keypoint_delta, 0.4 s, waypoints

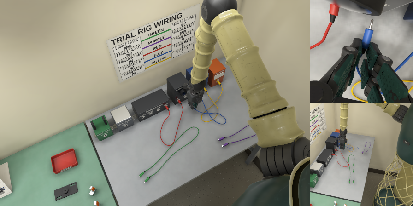R 137 1210 780, -4 100 8, 89 0 46, 11. Base. Camera 1264, -6 83 55, 100 7 0

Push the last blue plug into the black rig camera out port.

R495499504512501504493501494 B500500500
